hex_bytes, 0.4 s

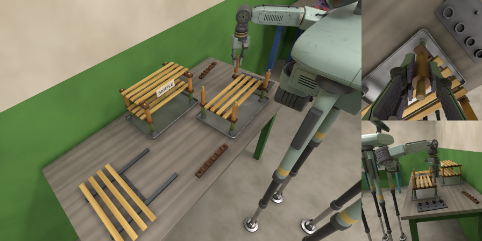R 253 597 974, -1 100 0, 99 1 13, 20. Base. Camera 1552, -7 73 68, 100 10 0

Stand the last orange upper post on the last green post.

7FF8018EF800800800FFF800800800
